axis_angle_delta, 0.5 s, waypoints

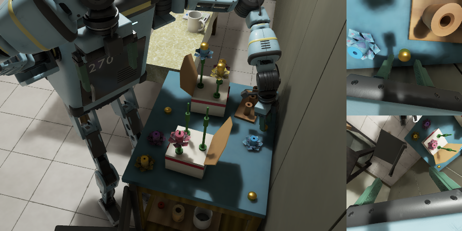R 395 -174 559, 0 0 -100, 0 100 0, 110. L 486 421 36, 19 4 -98, -25 97 -1, 47. Base. Camera 918 -437 1055, -51 44 -74, 64 77 1

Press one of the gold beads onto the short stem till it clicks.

right position: 0.0 0.0 0.0
left position: -0.2 0.0 -1.9; rotation: -0.43 -0.81 0.40 0.1
base: 0.0 0.0 0.0
